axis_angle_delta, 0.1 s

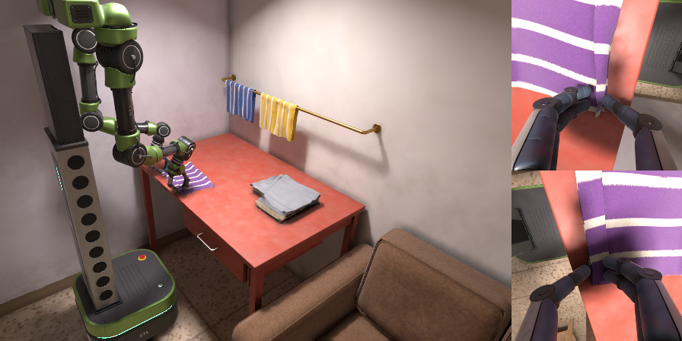R 328 -90 803, 12 1 -99, 99 -5 12, 18, tips 0 -18 145, 12 17 146, -12 17 146. L 332 140 806, 19 1 -98, -98 -5 -19, 15, tips 0 17 145, 12 -16 146, -12 -16 146. Base. Camera -308 -1535 1747, 54 70 -47, 80 -60 4

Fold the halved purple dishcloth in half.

right position: 0.0 0.0 0.0; gripper: 2.0; thumb: 0.0 -0.2 0.0; index: 0.0 0.1 0.0; middle: 0.0 0.1 0.0
left position: 0.0 0.0 0.0; gripper: 2.0; thumb: 0.0 0.3 0.1; index: 0.0 -0.2 0.1; middle: 0.0 -0.2 0.1
base: 0.0 0.0 0.0
